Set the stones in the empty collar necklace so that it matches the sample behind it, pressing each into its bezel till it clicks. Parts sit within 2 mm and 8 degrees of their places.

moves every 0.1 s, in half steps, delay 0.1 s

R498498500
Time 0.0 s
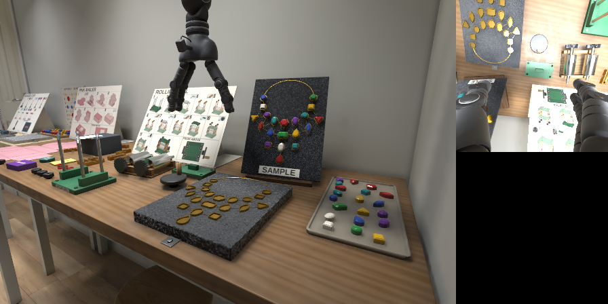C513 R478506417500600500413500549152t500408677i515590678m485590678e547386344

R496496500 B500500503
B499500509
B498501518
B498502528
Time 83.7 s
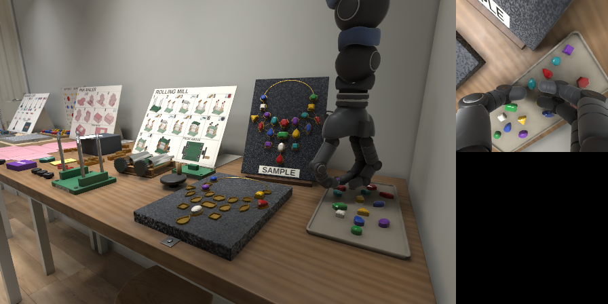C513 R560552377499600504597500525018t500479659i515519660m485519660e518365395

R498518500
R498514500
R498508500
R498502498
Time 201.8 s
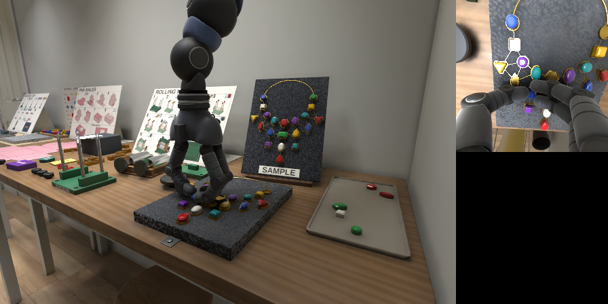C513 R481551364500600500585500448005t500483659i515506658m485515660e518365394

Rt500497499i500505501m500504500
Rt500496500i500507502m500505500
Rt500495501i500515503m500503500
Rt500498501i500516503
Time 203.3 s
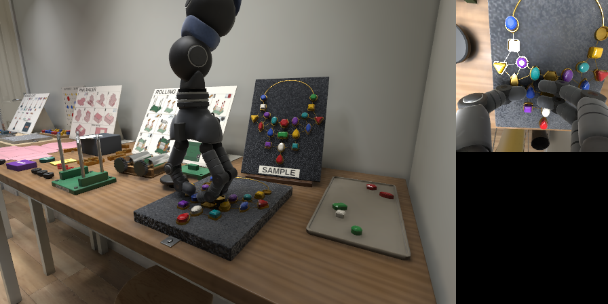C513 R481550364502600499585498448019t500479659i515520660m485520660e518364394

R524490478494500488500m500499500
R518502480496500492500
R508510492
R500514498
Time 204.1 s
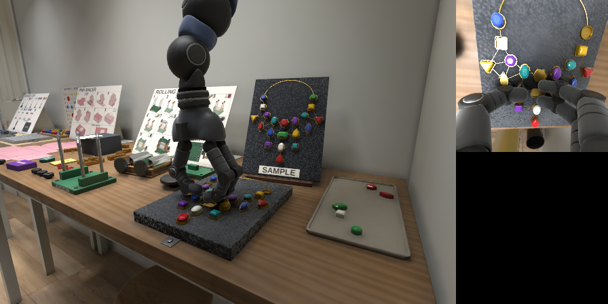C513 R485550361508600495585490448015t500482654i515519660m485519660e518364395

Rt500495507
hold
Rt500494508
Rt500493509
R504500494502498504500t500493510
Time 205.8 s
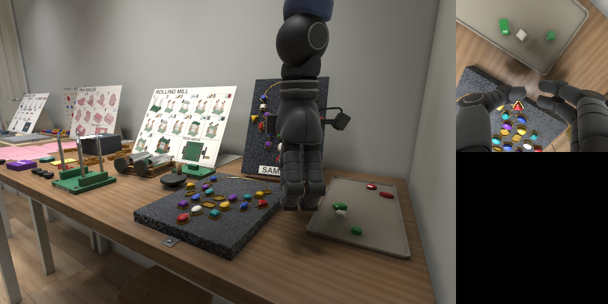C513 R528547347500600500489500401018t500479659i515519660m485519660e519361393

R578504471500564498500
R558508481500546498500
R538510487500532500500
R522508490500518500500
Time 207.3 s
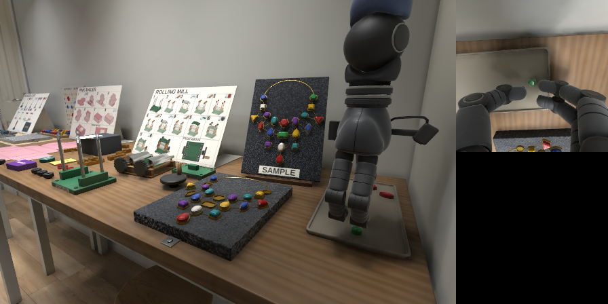C513 R548549341500600501437500422018t500479659i515519660m485519660e520370392

hold
R498506500
R498514502
R498518502
R500518500
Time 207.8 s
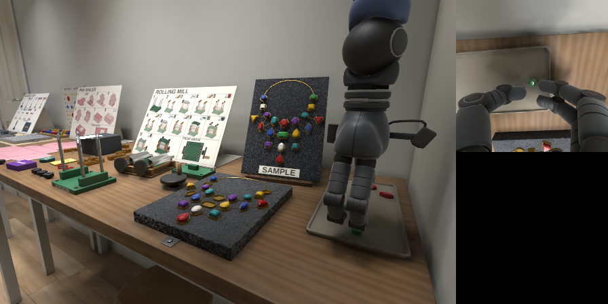C513 R548551341500600501437500422018t500479659i515519660m485519660e520372391

R498518498
R498514498
R498508500
R498502500
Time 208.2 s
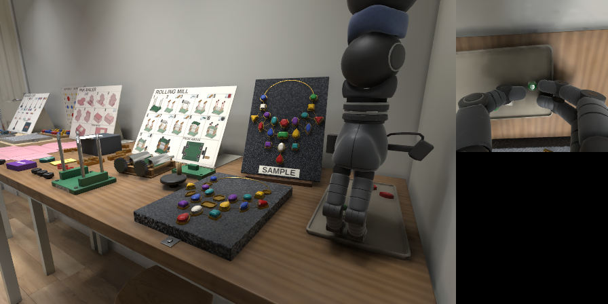C513 R548555341500600501437500422018t500479659i515519660m485519660e520376391

hold
Rt500504500i500496500m500495500
Ri500495500
Rt500504500i500495500m500494500
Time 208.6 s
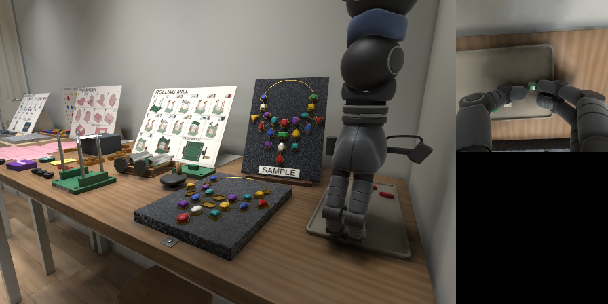C513 R548556341500600501437500422015t500481659i515518660m485517661e520376391

Rt500504500i500495500m500494500
Rt500504500i500495500m500494500
Rt500499500i500500499m500494500
Rt500501498i500498498m500499499
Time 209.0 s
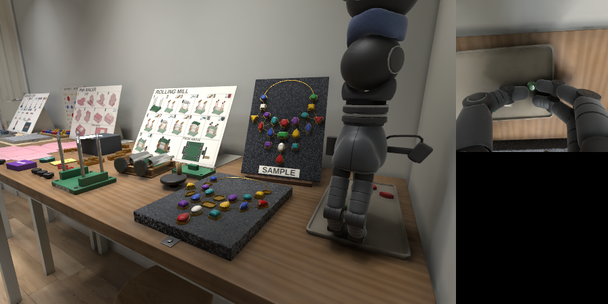C513 R548556341500600501437501422007t500483660i515515661m485511661e520376391

Rt500503497i500496497m500499498
Rt500507496i500495498m500498497
Ri500494498m500497498
Rt500507496i500493497
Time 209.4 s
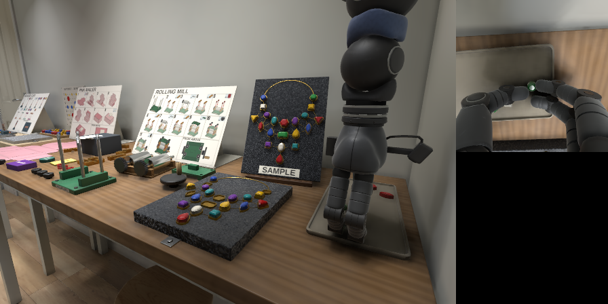C513 R548556341500600501437500422006t500483659i515515660m485508658e520376391

Rt500507496i500492497m500498499
hold
hold
R498488498
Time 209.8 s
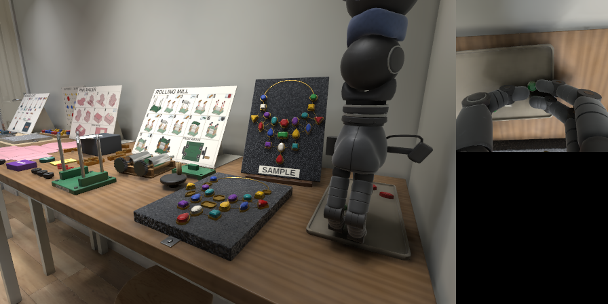C513 R548556341500600501437500422004t500484659i515515661m485506657e520376391

R496478502498502500500
R484468516498514500500
R465466535500532500500i500490495m500499500
R447466557500552500500
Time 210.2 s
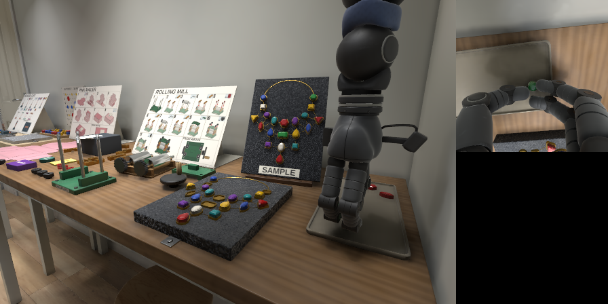C513 R546551343500600500431500427004t500484659i515516661m485506657e520372392

R433468573500566500500
R423480585500574500500
R421492587500578500500e500458492
R429498579500570500500
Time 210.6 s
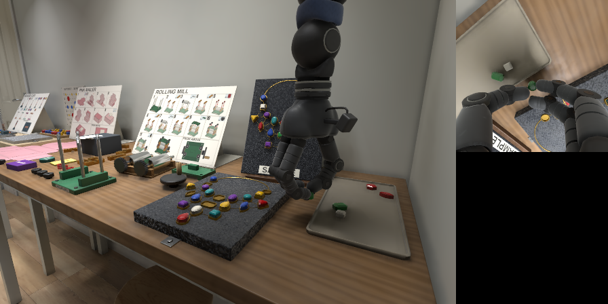C513 R534546357500600500407500462004t500484659i515516661m485505657e519357392

R439498569500562500500
R451500549500546500500
R466502533500532502500
R480500518500518502500
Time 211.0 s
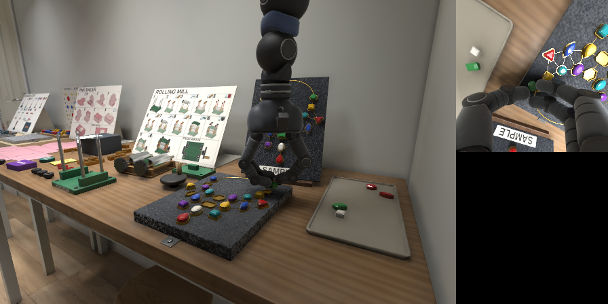C513 R520547371501600500400501507004t500484659i515516661m485505657e519352391

R490498510500508500500
R496498504
R498498500
hold
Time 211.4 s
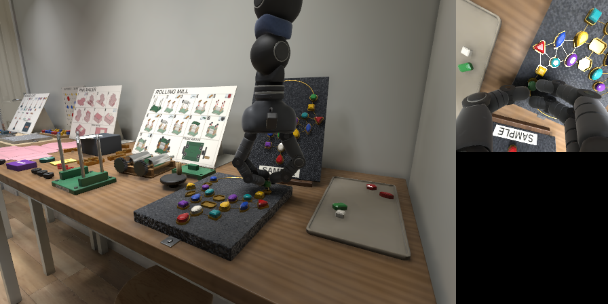C513 R518547374500600500401500515004t500484659i515516661m485505657e519352391

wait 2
R500498498500502500500
hold
R498504500
R498508502
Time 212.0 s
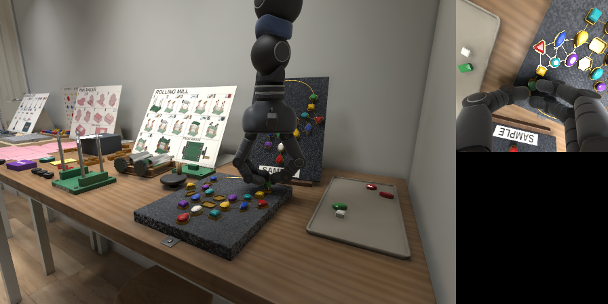C513 R518547374500600500401500516004t500484659i515516661m485505657e519352391

R500510502
R500508500t500506497i500489494
R498508498
R498508498t500505498i500492496
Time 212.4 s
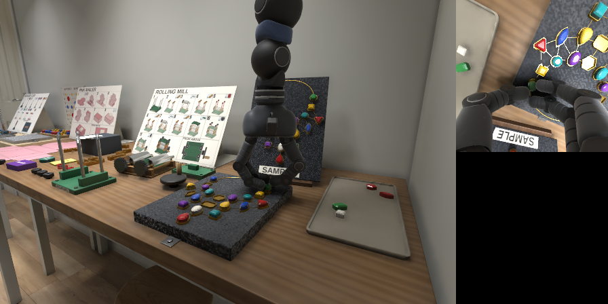C513 R518549375500600500401500516004t500484659i515516661m485505657e519354391

Rt500502499i500497499
Rt500499500i500501500m500501500
Rt500497499i500503500m500502500
Rt500496499i500504500m500504500
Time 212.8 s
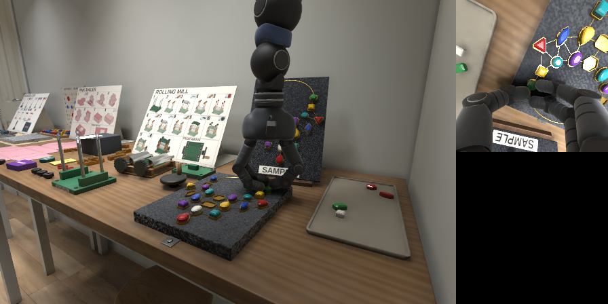C513 R518551375500600500401500516004t500484659i515515661m485505657e519355391

Rt500495500i500505500m500505500
Ri500505500m500511502
Ri500501499m500510502
Rm500508502
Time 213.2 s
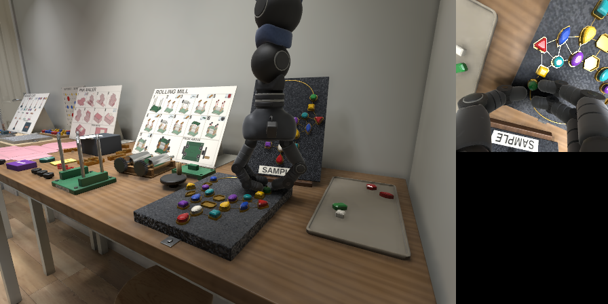C513 R518551375500600500401500516014t500479659i515520661m485511658e519356391

Rm500504501
Rm500502501
hold
hold
R496484498502500506500m500501500
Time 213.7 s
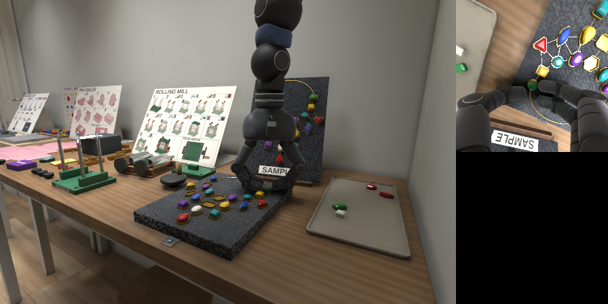C513 R518551375500600500401500516019t500478659i515520660m485519660e519356391

R492474496502500512500
R478478490502500514500
R462492487502500514500
R470502492
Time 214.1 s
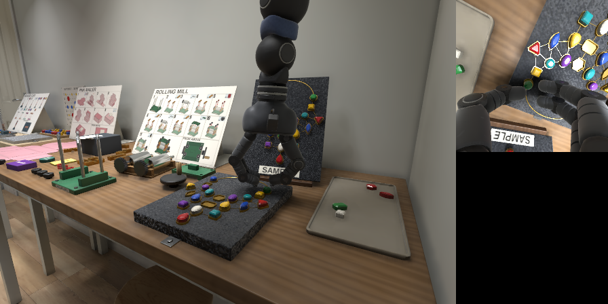C513 R515547373492600501402492516019t500478659i515520660m485519660e519353391

R488508496
R496514498
R498516498
R496516498
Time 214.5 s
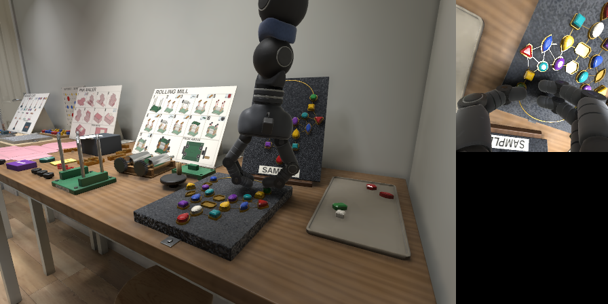C513 R512549373490600501402490516017t500480656i515520660m485519660e519355391

R496514498502500502500
Rt500498504
Rt500497506
R494512500500500502500t500496507
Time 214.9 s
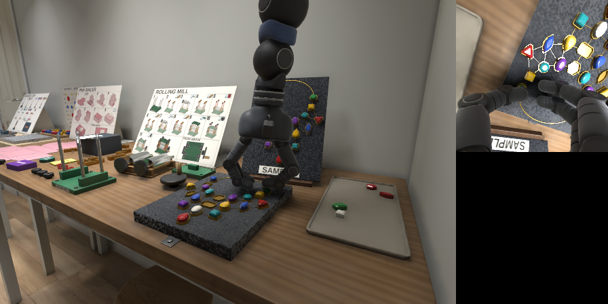C513 R513550373491600502402490516016t500482655i515520660m485519660e519356391

Rt500495507
Rt500494508
R494510500500500502500t500493508
R494498500500500494500t500492509
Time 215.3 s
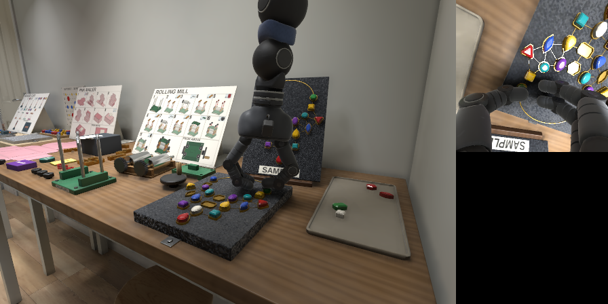C513 R513550373491600501402491516015t500482655i515520660m485519660e519356391

R496486498498500488500t500494506
R514482490498508488500t500499501i500498500m500498500
R534486476498516492500m500499500
R559488461498524496500i500499500
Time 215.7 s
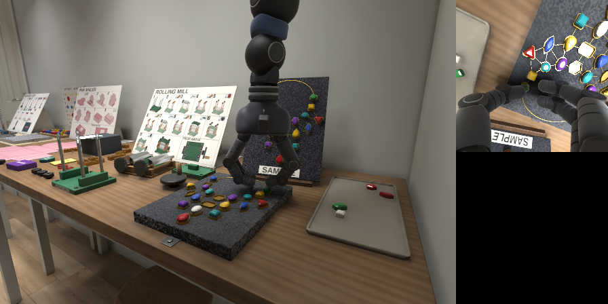C513 R515547372499600500402499520019t500478660i515519660m485519660e519353391

R579492451500532498500
R591496445500538500500
R593498443500540500500
R587500447500536498500
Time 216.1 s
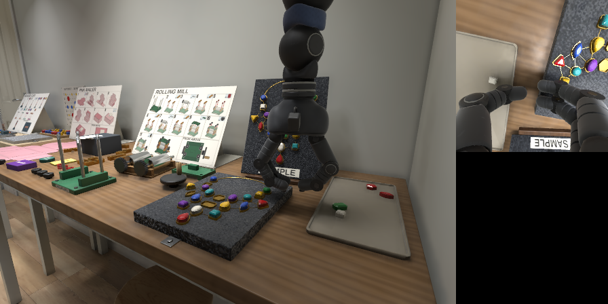C513 R529546363500600500408500539016t500480659i515519660m485518660e519354391

R571502455502530498500
R551508465502522500500
R536510477500514500500
R520508488500508498500
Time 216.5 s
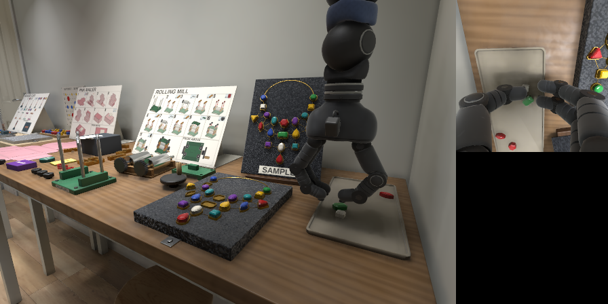C513 R546548353499600500420499560016t500480659i515519660m485518660e520361391

R508504492500504498500
R502500496
hold
hold
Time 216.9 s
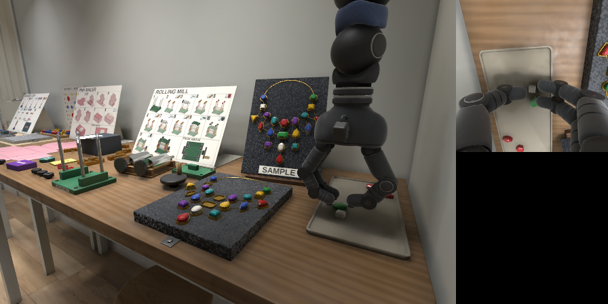C513 R548549352500600500422500562016t500480659i515519660m485518660e520364391

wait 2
R498506500
R498514502
R498520502
R498520500
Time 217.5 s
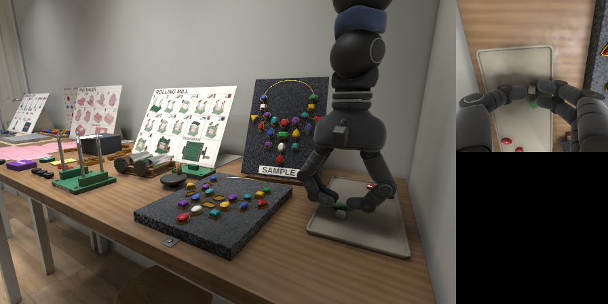C513 R548551352500600500422500562016t500480659i515519660m485518660e520366391

R496518500
R498512500
R498508500
R498504498
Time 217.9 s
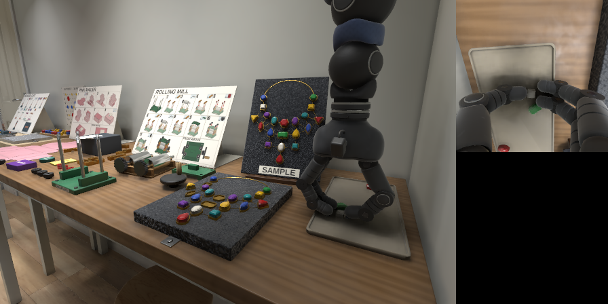C513 R548555352500600500422500562016t500480659i515519660m485518660e520370392

hold
hold
Rt500504500i500496500m500496500
Ri500495500m500495500
Rt500504500
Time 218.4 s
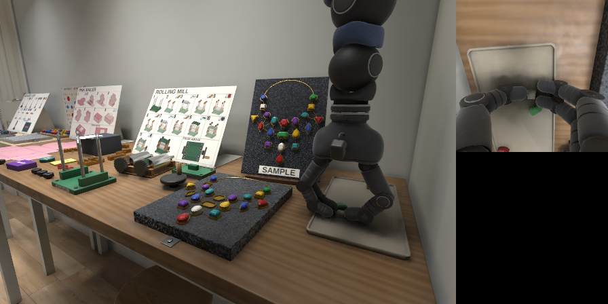C513 R548556352500600500422500562013t500482659i515517660m485517660e520371392

Rt500504500i500495500m500495500
Rt500499500i500495500m500500501
Ri500495500
Ri500495500m500501499
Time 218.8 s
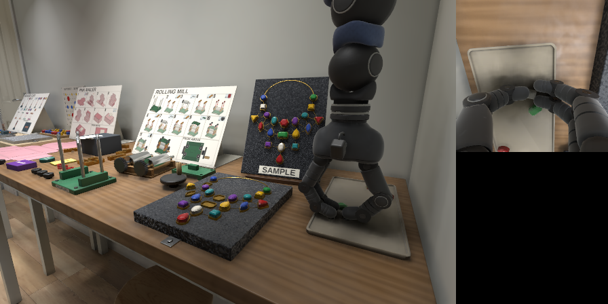C513 R548556352500600500422500562007t500484659i515511660m485514661e520371392

Rt500502499i500500499m500498499
Rt500505498i500499499m500496498
hold
hold
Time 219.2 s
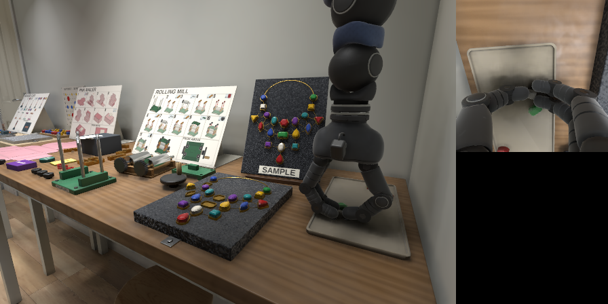C513 R548556352500600500422500562005t500484659i515509659m485514660e520371392

Rt500504498i500499499m500495498
Rt500505498i500498499m500494498
Rt500505497
hold
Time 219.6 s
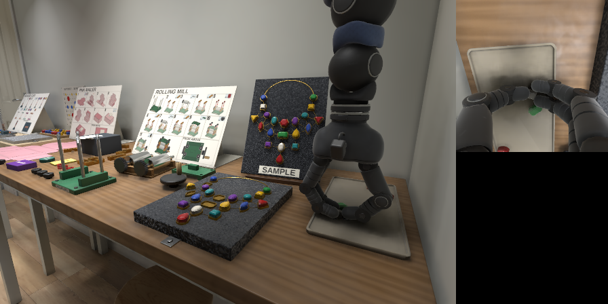C513 R548556352500600500422500562004t500485659i515508659m485514660e520371392

R498496500t500506496i500498499m500492496
R498488500
R496478500500498500500
R478468508500496500500
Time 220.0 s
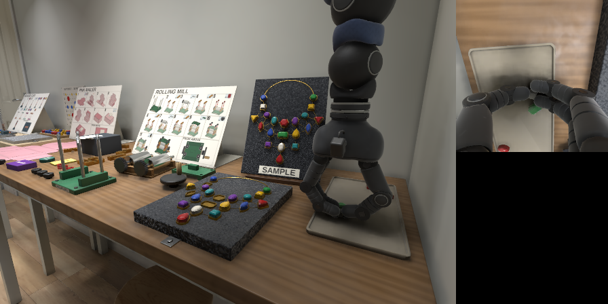C513 R548555352500600500422500562003t500485659i515506658m485515661e520370392

R456464519500494500500
R430464533500490500500e500446494
R405470545500488500500e500446492
R393480550500486500500e500460492
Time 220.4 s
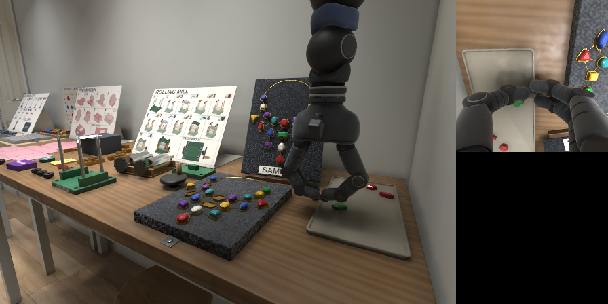C513 R537548358500600500418500557003t500485659i515506658m485515661e520360391

R389492550498484500500
R387498552498484502500
R387500552500484502500
R389498552500484500500
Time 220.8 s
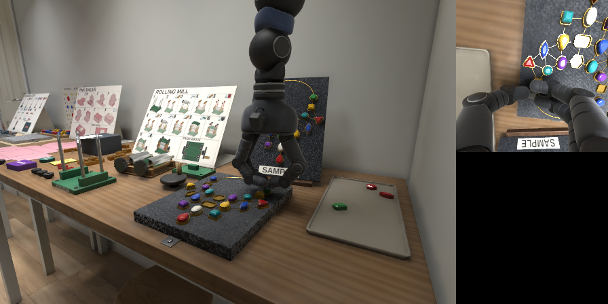C513 R514546368500600500412500548003t500485659i515506658m485515661e520352390

R389498552500486500500
R399498547500486502500
R415500539500488502500
R436502529500492500500
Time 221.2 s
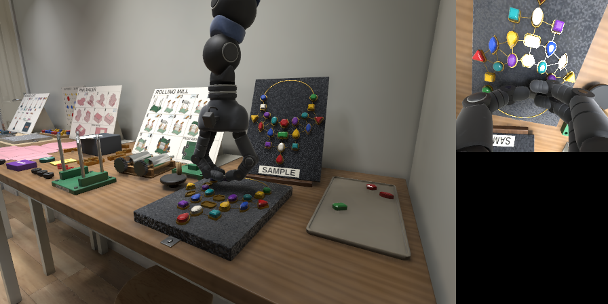C513 R492546379500600500407500538003t500485659i515506658m485515661e520354391

R456502517500494500500
R474500510
R488498504
R494498502
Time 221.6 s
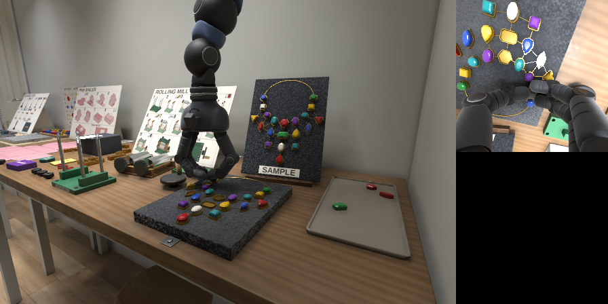C513 R484547382500600500406500534003t500485659i515506658m485515661e520357391

hold
hold
Rt500506497i500499500m500491495
hold
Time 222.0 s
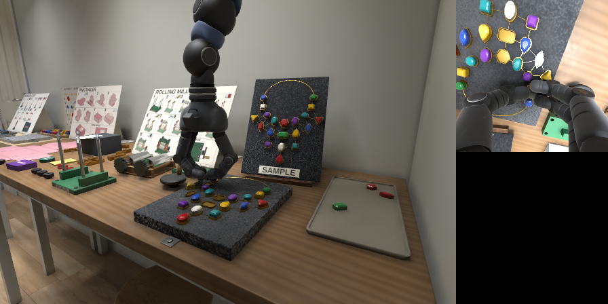C513 R483547383500600500406500535003t500485659i515506658m485515661e519357392

hold
hold
hold
R500498496
hold
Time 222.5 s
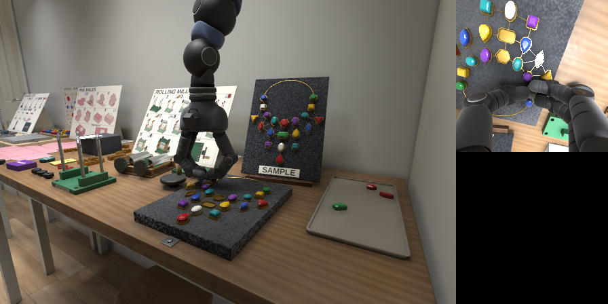C513 R483547383500600500406500535003t500485659i515505658m485515661e519357392

hold
hold
R500502496500498500500
R500508494
R500510494
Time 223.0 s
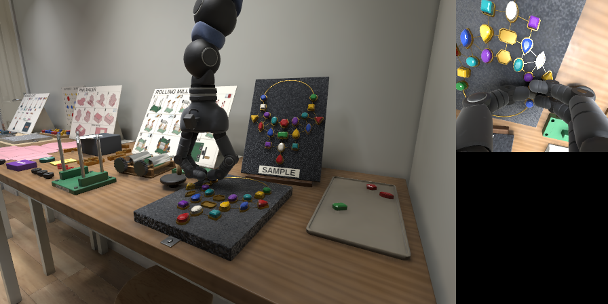C513 R483548382500600500406500534003t500485659i515505658m485515661e519357392

R498510496
R498508498
R498506498t500505498m500493496
Rt500502500m500497499
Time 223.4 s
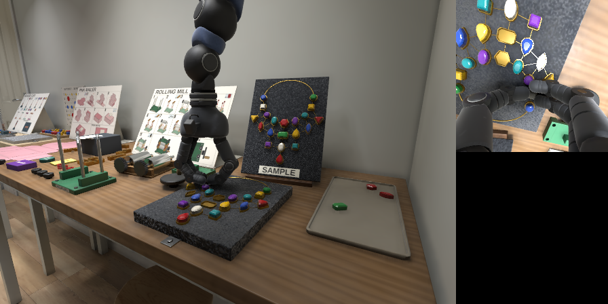C513 R483550382500600500406500534002t500485659i515504657m485515661e519360392

Rt500499500i500502501m500501500
Rt500497500i500503501m500502500
Rt500496499i500505501m500504500
Rt500495500i500506502m500505500
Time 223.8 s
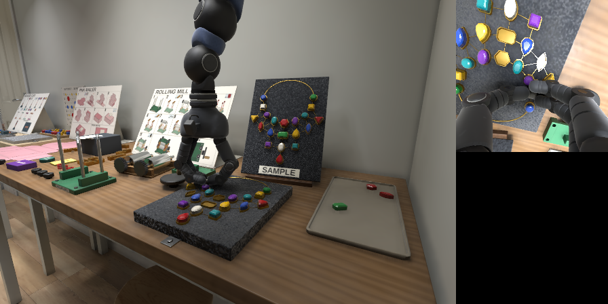C513 R483550382500600500406500534004t500483659i515504656m485516661e519360392

Ri500514504
Ri500516504m500501499
Ri500513504
Rt500500499i500510503
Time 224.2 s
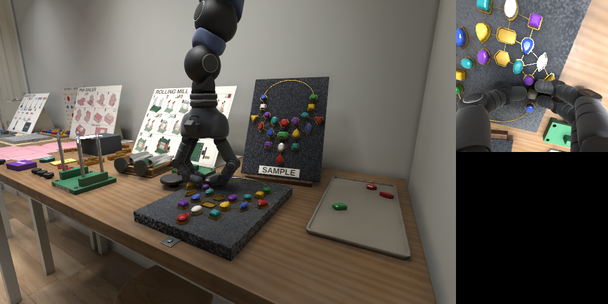C513 R483550382500600500406500534015t500479659i515514658m485520661e519360392

Rt500501500i500507503
Ri500507504
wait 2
R496488500502500504500i500506504
R492480502504500510500i500506505
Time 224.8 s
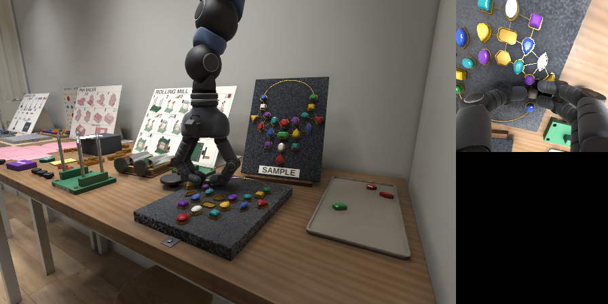C513 R484550382499600500406499534016t500480659i515519659m485519660e519360392

R482482512506500512500
R472492520506500512500i500497499
R480502516i500495497
R492508506i500495497
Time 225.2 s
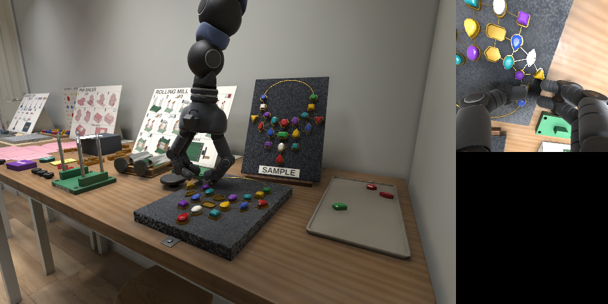C513 R479548385491600503406490533018t500480659i515523662m485519660e519357392

R498512500
R498516498
R498516498t500498502
R496516498
